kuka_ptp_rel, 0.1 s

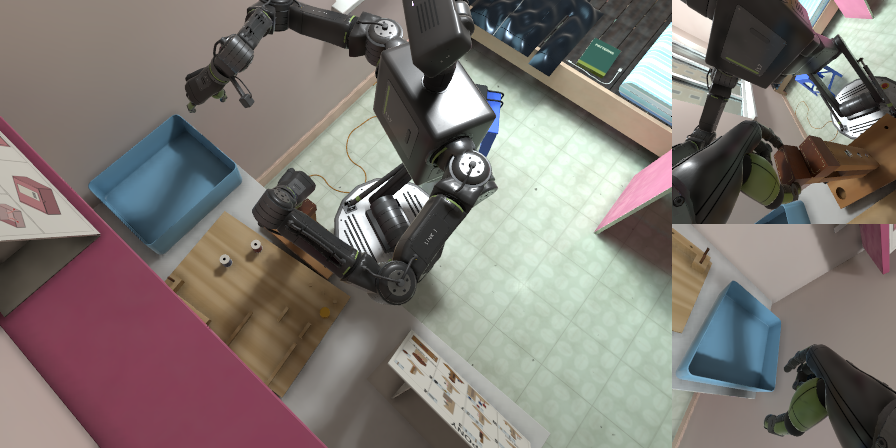R joints 88 48 -65 105 53 -101 36, 537 -279 310, 1 -34 -94, 100 3 0, 46, tips 15 5 124, 14 89 126, 7 43 74, -10 40 66, -21 39 60. L joints 88 33 -68 89 127 -95 -96, 423 67 292, 16 -31 -94, 90 44 1, 32, tips 15 -16 124, 15 -81 125, 7 -45 63, -10 -42 56, -22 -42 51. Torso joints 404. Base. Camera 515 513 1261, -15 -33 -93, -91 41 1

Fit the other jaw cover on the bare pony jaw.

R: GRIP(45.9)
L: PTP_REL {A1 -0.34, A2 -0.06, A3 -0.08, A4 0.05, A5 -0.30, A6 0.21, A7 -0.16}
L: GRIP(16.8)
